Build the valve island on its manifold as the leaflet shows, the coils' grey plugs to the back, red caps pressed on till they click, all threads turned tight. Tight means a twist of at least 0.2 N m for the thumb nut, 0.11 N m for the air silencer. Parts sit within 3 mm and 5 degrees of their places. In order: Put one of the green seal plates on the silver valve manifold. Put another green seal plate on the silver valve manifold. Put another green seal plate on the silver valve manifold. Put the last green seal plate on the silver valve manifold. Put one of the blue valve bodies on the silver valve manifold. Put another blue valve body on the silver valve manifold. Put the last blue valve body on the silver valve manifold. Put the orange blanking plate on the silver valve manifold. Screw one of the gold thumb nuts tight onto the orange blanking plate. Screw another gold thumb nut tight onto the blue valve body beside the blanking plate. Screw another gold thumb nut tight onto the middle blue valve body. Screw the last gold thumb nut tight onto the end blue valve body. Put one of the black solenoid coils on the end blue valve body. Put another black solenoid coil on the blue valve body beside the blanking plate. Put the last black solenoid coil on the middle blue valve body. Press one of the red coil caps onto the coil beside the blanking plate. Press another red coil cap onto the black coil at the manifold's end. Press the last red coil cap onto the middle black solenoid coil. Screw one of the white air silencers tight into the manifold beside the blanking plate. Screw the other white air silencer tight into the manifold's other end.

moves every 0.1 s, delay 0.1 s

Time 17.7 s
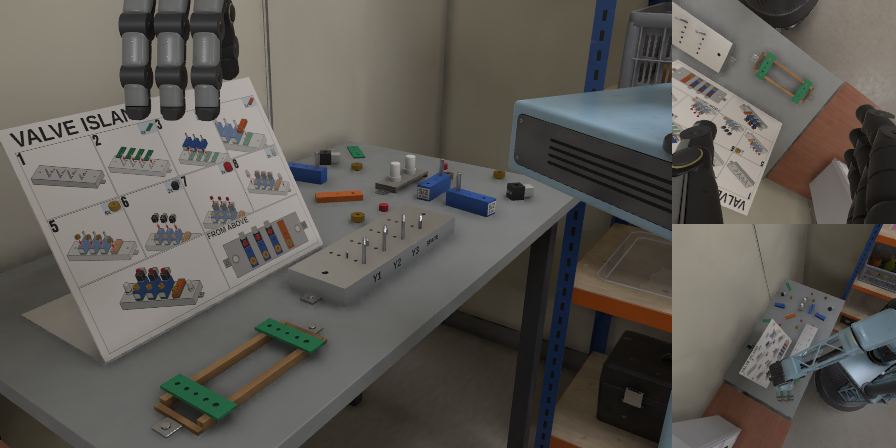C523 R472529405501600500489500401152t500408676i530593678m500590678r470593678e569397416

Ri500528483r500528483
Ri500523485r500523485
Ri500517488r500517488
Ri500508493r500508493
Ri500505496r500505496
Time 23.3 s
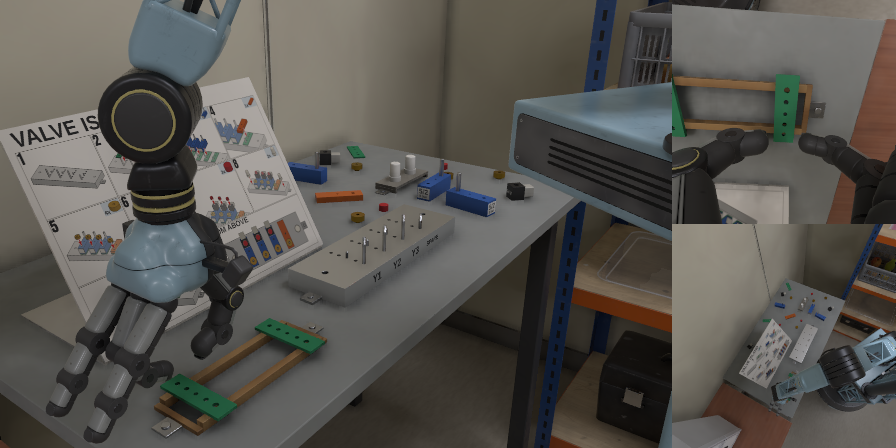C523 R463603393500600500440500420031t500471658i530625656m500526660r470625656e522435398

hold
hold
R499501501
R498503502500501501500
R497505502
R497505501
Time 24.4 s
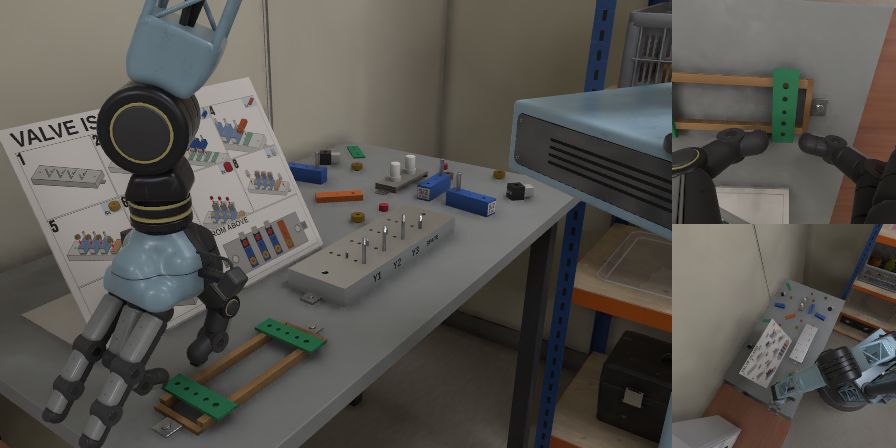C523 R461607394500600500439500420031t500471658i530625656m500526660r470625656e520437398

R501505500
R500505500
R500504500
R500504500
R500505500
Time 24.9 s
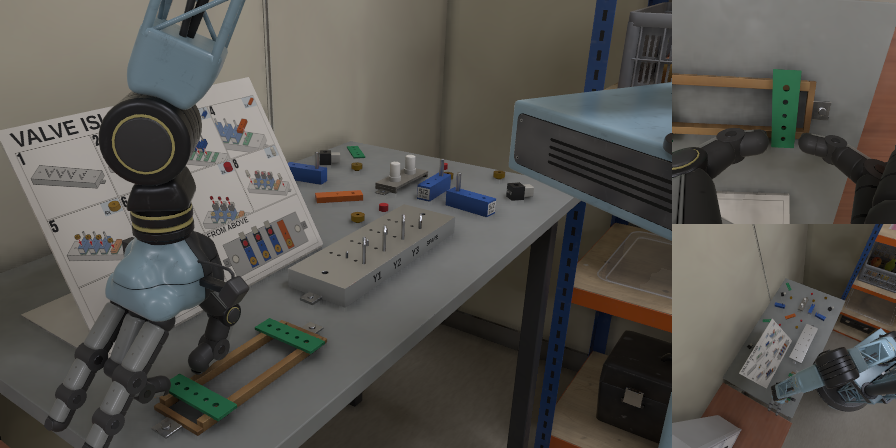C523 R461609394500600500439500420031t500471658i530625656m500526660r470625656e519439398

R500505500
R500505500
R501504500
R501504500
R500500500
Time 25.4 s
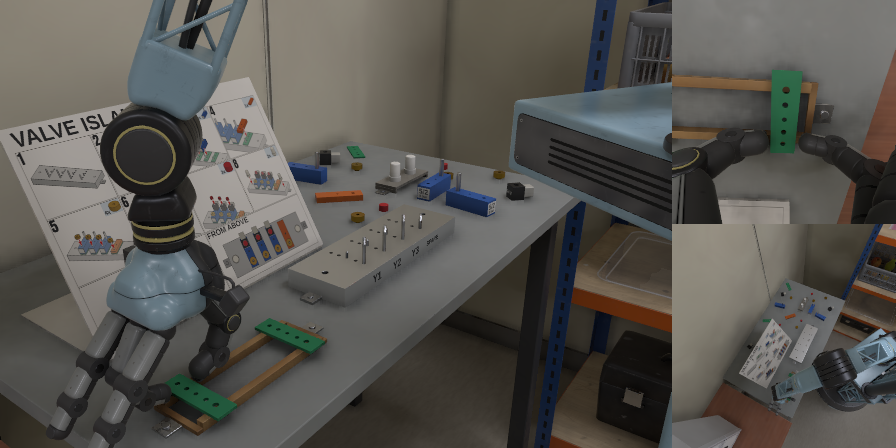C523 R461611394500600500439500420031t500472657i530625657m500526660r470625656e518441398

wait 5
R502499499
R503498498500501500500t500500501
R503498498
hold
hold
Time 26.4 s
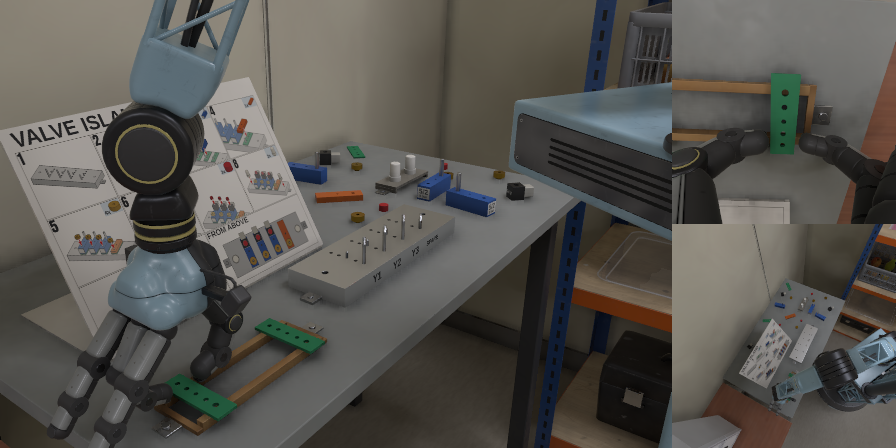C523 R462611393500600500439500421031t500472658i530625656m500526660r470625656e518440398

hold
Rt500503499m500497500
Rt500502499i500497502m500498499r500497502
Ri500499500m500499500r500499500
Rm500499500
Ri500498502m500498500r500498502
Rt500502500i500501499m500499500r500501499
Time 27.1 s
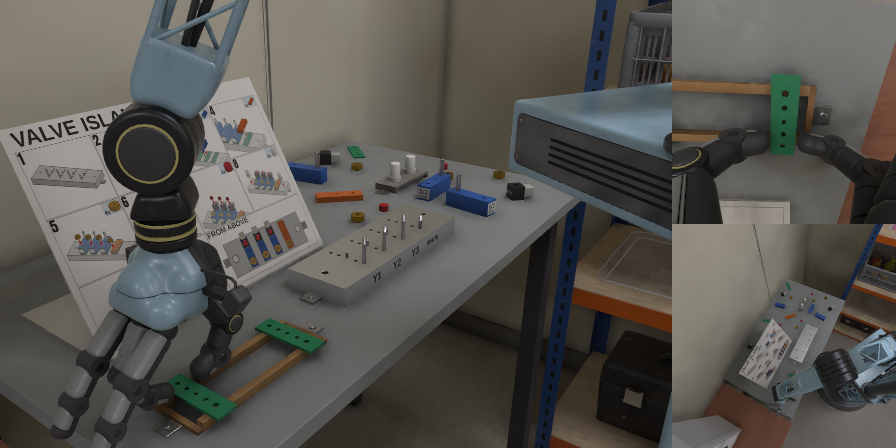C523 R462611393500600500439500421026t500474658i530623658m500523660r470623658e518440398

Rt500501500i500500501m500498500r500500501
Ri500502499m500500501r500502499
Rt500504500m500497500
Rm500495500
Rt500504500m500495500
Rt500501500m500499500
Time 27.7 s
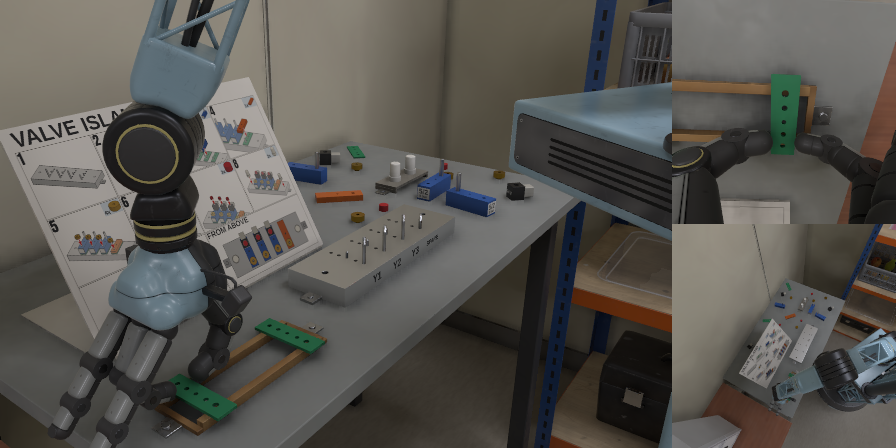C523 R462611393500600500439500421020t500477658i530625657m500520661r470625657e518440398

Rt500500499i500499501m500498498r500499501
Ri500497503r500497503
Rt500501499i500496503m500497499r500496503
Ri500496503r500496503
hold
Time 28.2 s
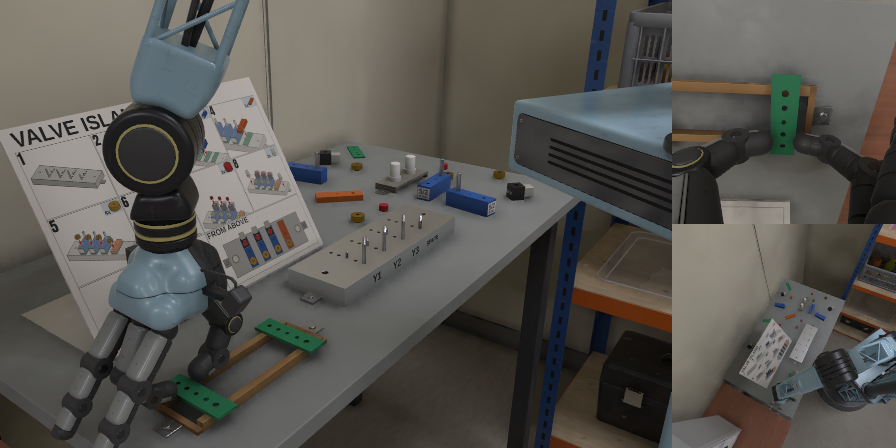C523 R462611393500600500439500421020t500476658i530620661m500520660r470620661e518440398

Ri500496503r500496503
hold
hold
R503492504
R506484511
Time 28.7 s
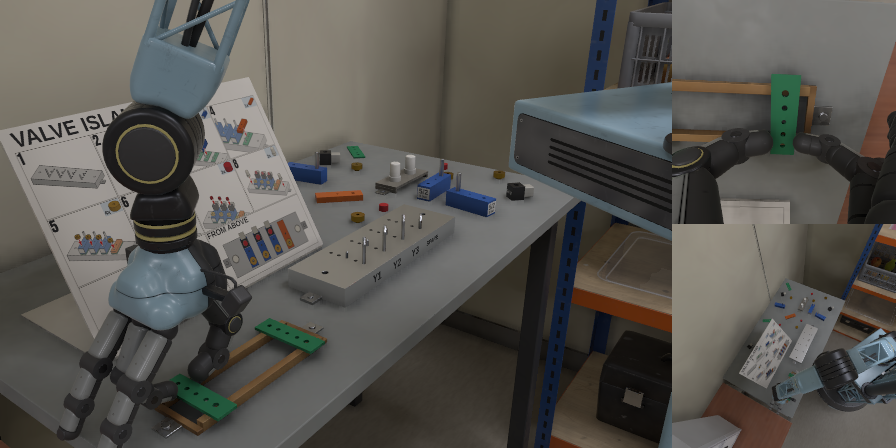C523 R462610394500600500439500421020t500476658i530617663m500520660r470617663e519439398

R514479526
R521482540
R527486549
R528488552
R528488553
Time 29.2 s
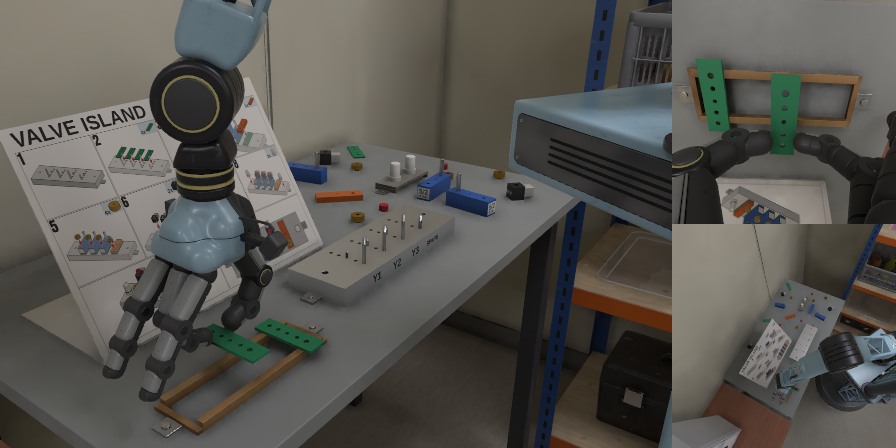C523 R472602412499600500439499421020t500476658i530617663m500520660r470617663e525429412

R529489553
R529489552500499500500
R529489552e516485533
R529489553e517486532
R529489553e518487533
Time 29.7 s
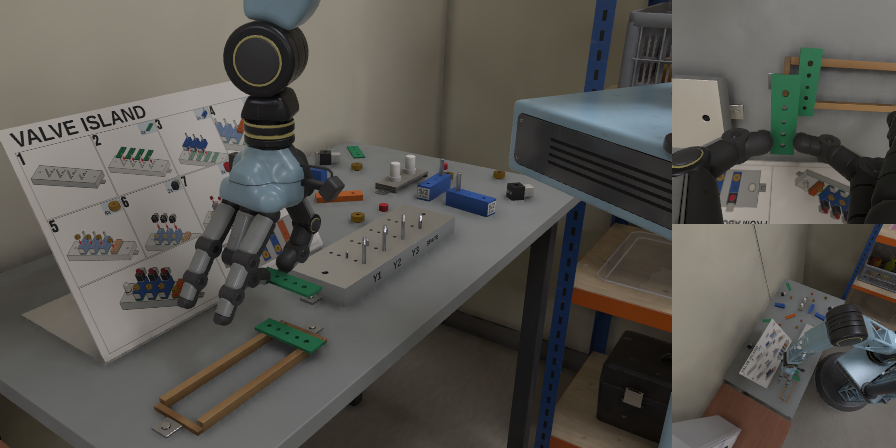C523 R487596438499600500440499420020t500476658i530617663m500520660r470617663e533420430

R529488553e520487535
R529489553e521488535
R528491551e520491534
R525494547e517494531
R519502535e509499524
